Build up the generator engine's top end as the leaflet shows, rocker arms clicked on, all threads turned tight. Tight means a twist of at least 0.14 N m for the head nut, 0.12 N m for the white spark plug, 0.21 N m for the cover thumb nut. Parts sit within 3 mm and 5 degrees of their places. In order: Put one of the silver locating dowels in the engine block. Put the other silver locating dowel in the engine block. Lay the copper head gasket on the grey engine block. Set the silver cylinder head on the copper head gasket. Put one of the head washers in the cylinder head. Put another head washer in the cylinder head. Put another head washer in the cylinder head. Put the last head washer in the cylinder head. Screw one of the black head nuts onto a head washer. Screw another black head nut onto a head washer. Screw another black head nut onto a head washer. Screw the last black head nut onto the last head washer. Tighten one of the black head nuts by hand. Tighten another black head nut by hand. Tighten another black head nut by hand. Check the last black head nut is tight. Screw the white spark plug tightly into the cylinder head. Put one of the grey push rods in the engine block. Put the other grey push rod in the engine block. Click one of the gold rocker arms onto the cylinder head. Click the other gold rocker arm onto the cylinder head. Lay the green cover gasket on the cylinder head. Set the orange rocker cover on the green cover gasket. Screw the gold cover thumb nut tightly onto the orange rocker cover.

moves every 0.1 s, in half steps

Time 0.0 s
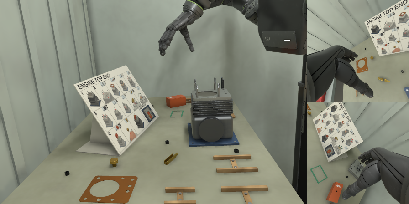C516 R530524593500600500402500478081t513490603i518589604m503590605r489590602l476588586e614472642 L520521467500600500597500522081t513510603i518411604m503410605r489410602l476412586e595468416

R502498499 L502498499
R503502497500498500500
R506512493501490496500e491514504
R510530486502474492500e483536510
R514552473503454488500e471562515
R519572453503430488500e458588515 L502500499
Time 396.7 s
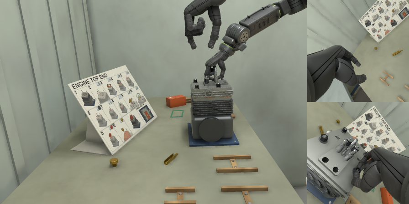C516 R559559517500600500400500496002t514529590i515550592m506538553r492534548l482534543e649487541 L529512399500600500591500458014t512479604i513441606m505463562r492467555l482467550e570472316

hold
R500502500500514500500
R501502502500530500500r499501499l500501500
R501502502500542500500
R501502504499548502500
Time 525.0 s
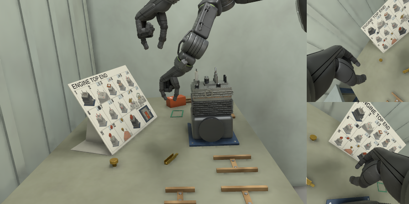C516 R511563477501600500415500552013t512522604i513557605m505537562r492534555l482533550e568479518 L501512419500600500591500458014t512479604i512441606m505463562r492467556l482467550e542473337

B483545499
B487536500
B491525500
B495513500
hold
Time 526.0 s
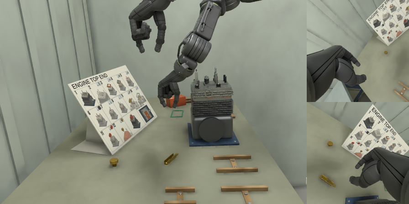C516 R510563459501600500415500553013t512522604i513557605m505537562r492534555l482533550e567479500 L500512402500600500591500458014t512479604i512441606m505463562r492467556l482467550e541473319

hold
hold
hold
hold
hold
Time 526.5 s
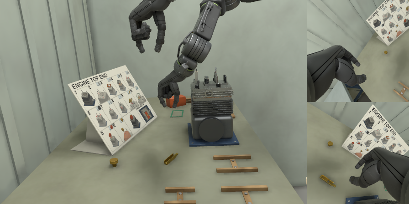C516 R510563459501600500415500553013t512522604i513557605m505537562r492534555l482533550e567479500 L500512402500600500591500458014t512479604i512441606m505463562r492467556l482467550e541473319

R502500499
R504512501
R503528503e502532499
R503554503e509562498
R501578502e514586494
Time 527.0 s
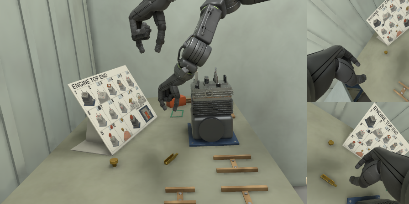C516 R510567459501600500415501553013t512522604i513557605m505537562r492534555l482533550e567483500 L500512402500600500591500458014t512479604i512441606m505463562r492467556l482467550e541473319

R503604503e522608487
R503622503499498502500e529620479
R505624504
R505614504e529598464
R506588502e528580468
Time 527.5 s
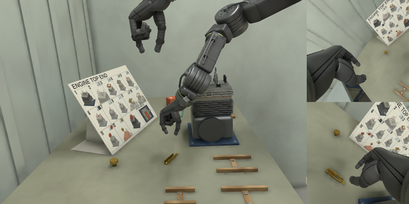C516 R510589460501600500415501552013t512522604i513557605m505537562r492534555l482533550e572504496 L500512402500600500591500458014t512479604i512441606m505463562r492467556l482467550e541473319

R504564501
R504536501
R504518501
hold
hold
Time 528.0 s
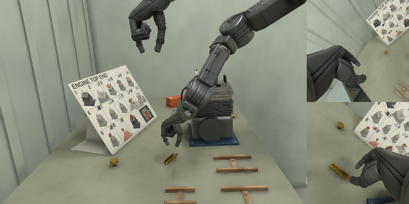C516 R511598460500600500415500552013t512522604i513557605m505537562r492534555l482533550e575511493 L500512402500600500591500458014t512479604i512441606m505463562r492467556l482467550e541473319

hold
R502510501499502502500
R502524499
R503536497499504502500
R504544495e518542466
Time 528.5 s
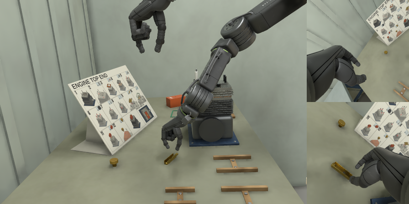C516 R510602459500600500415500553013t512522604i513557605m505537562r492534555l482533550e576513491 L500512402500600500591500458014t512479604i512441606m505463562r492467556l482467550e541473319

R503542497e520544466
R504536499e518538472
R504522501e511524482
hold
hold
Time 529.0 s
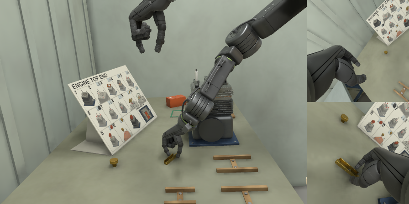C516 R511607459500600500416500554013t512522604i513557605m505537562r492534555l482533550e579520487 L500512402500600500591500458014t512479604i512441606m505463562r492467556l482467550e541473319

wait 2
Rt500502500i500498500
Rt500504500i500496500
Ri500496500
Rt500504500i500496500
Rt500503500i500496500
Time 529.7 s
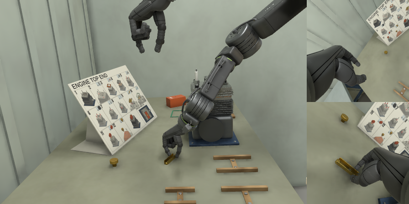C516 R511607459499600500416500554007t513525604i513553605m505537562r492534555l482533550e579520487 L500512402500600500591500458014t512479604i512441606m505463562r492467556l482467550e541473319

Rt500503500i500496500
Rt500503500i500495500
Rt500502499i500497499
Rt501508498i502492497m500500499r500500499l501500499
Rt501513496i502487495m500500497r500500497l501500498
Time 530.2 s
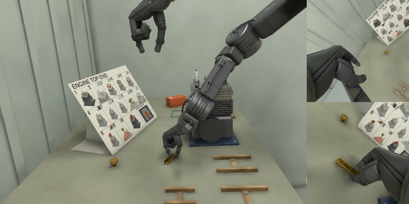C516 R511607459499600500416500554004t513527604i513550605m505537562r492534555l482533550e579520487 L500512402500600500591500458014t512479604i512441606m505463562r492467556l482467550e541473319

Rt501514495i502487495
Rt501515495i502487495m500500497l501500498
Rm500500497r500500498l501500498
Rt502514495r500500498
Rm500500497r500500498l500500498
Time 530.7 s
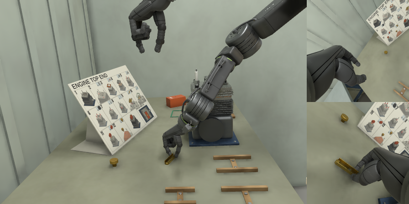C516 R511607459499600500416500554002t512528604i513549605m505537557r492533551l483533546e579520487 L500512402500600500591500458014t512479604i512441606m505463562r492467556l482467550e541473319

hold
Rm500500498r500500498l500500498
R502496501m500500498r500500498
R504484501e502502509
R504466501e506498524
R510438507500492500500i502486495m500501498r500501499l500501499
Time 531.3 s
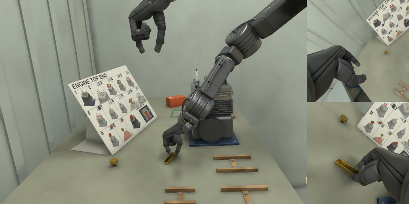C516 R511606459500600500416500554002t513528604i513550605m505537554r492533549l482533544e579520488 L500512402500600500591500458014t512479604i512441606m505463562r492467556l482467550e541473319

R517412515500480500500
R523382521499470502500
R530362527498464501500e512418620
R533348530498460501500r499501499l500501500e517404619
R535344531498456499500e521396612
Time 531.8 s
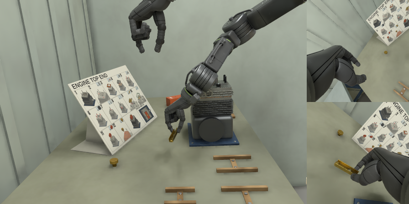C516 R514583463499600499407499537003t513528604i513550605m505538553r492534548l482534543e581508509 L500512402500600500591500458014t512479604i512441606m505463562r492467556l482467550e541473319

R537342531498456499500e528394601
R537342531498456499500e534390593
R537342531498454499500
R539348532498452499500
R544370537498444499500
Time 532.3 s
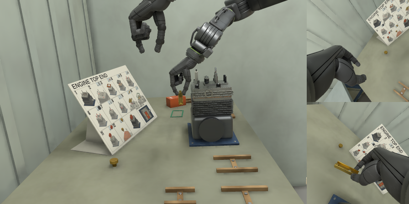C516 R521553469499600498400499507003t513528604i513550605m505538553r491535547l482535543e588487528 L500512402500600500591500458014t512479604i512441606m505463562r492467556l482467550e541473319

R550398543498438499500
R555434549496432499500e580426557
R556464551497428497500
R556484553497424497500
R555492555496424499500
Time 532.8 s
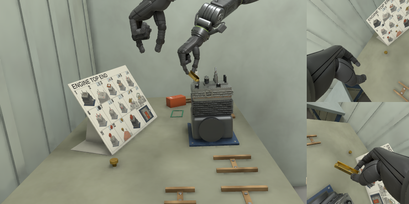C516 R531540478502600497408501462003t513528604i513550605m505538553r491535547l482535543e603473539 L500512402500600500591500458014t512479604i512441606m505463562r492467556l482467550e541473319

R553496554494424498500
R553496554494426500500
R552496552494424500500
R554498552496424499500
R554498552496422499500
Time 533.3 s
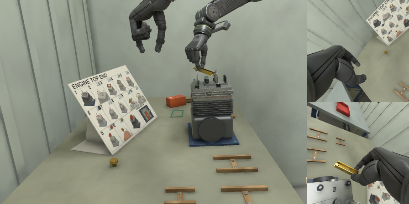C516 R542540489505600497439501421003t513529604i513550605m505538553r491535547l482535543e614473544 L500512402500600500591500458014t512479604i512441606m505463562r492467556l482467550e541473319

R556498551497424497500
R553498548497428497500
R548498543497434497500e500506500
R538498534499446498500e494498498
R528498525499460498500e492496498
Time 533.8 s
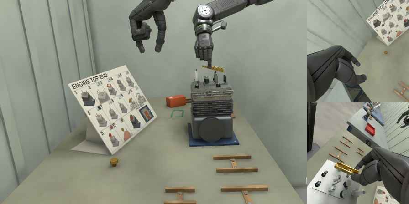C516 R552539498507600498482500402003t513529604i513550605m505538553r491535547l482535543e618476545 L500512402500600500591500458014t512479604i512441606m505463562r492467556l482467550e541473319

R519500516e494496498
Re494498498
R505500504501496498500
hold
hold
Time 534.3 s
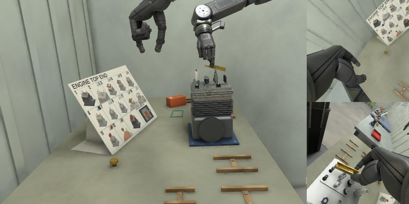C516 R554539501509600499492499400003t513529604i513550605m505538553r491535547l482535543e617475544 L500512402500600500591500458014t512479604i512441606m505463562r492467556l482467550e541473319

hold
R504506501500502494500
R504512501499504487500
R504520501499504487500
R504522501501502490500
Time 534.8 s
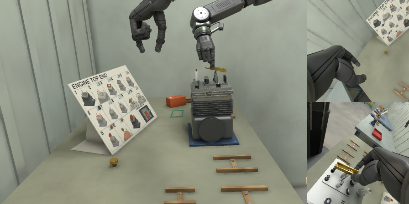C516 R554541501514599498490500400003t513529604i513550605m505538553r491535547l482535543e615476544 L500512402500600500591500458014t512479604i512441606m505463562r492467556l482467550e541473319

R502522499
R502518499
R502516499
R502516501r500501499l500501499
R502512501
